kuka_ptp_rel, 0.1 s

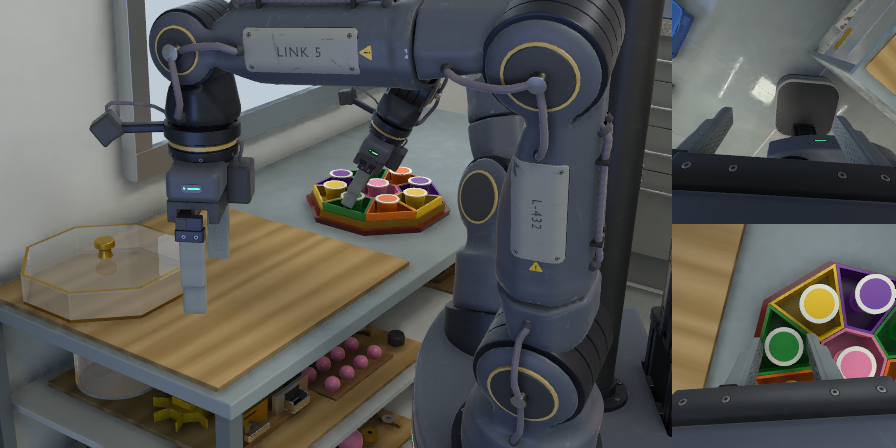R joints 51 12 -18 109 35 32 -86, 286 -569 52, 41 -8 -91, -19 -98 0, 48. L joints -23 6 -6 96 -19 84 20, 386 198 265, 0 0 -100, 0 -100 0, 110. Torso joints 508. Base. Camera 202 1103 705, 6 -92 -39, -100 -7 2

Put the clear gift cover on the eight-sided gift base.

R: PTP_REL {A1 -1.02, A2 -1.05, A3 -0.48, A4 -0.16, A5 -1.71, A6 0.72, A7 2.07}
R: GRIP(54.9)
